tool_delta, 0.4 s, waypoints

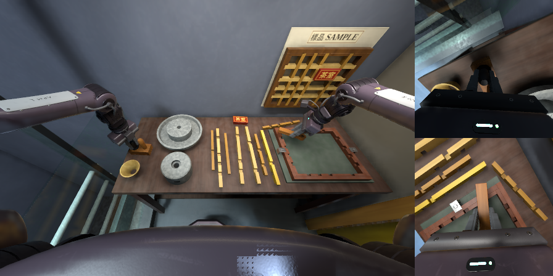R 425 530 432, -29 95 14, 45 0 89, 23. L -365 564 384, 0 100 0, 50 0 87, 22. Base. Head 0 53. Camera 616, 0 80 60, 100 0 0

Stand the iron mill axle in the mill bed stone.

R500500500500500500477 L500500493500500500479 B500500500
